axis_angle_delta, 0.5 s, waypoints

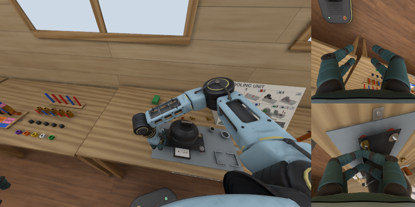R 355 -123 71, -5 -42 -91, 83 -52 19, 0, tips 19 -7 123, 19 3 122, -19 5 123, -19 -5 123. L 267 409 251, 0 0 -100, 0 100 0, 40, tips 18 28 131, 19 -28 131, -19 -28 131, -19 28 131. Base. Camera 130 -20 625, 67 -20 -72, -28 -96 0

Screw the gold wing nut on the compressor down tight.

right position: 1.5 0.0 0.2; rotation: 0.55 0.19 0.81 28.1; gripper: 2.5; thumb: 0.0 -1.4 0.8; index: 0.0 1.7 0.9; middle: 0.0 1.5 0.8; ring: 0.0 -1.6 0.8
left position: 0.0 -0.1 0.0; rotation: 0.99 0.14 -0.02 0.1; gripper: 4.0; thumb: 0.0 0.0 0.0; index: 0.0 0.0 0.0; middle: 0.0 0.0 0.0; ring: 0.0 0.0 0.0
base: 0.0 0.0 0.0
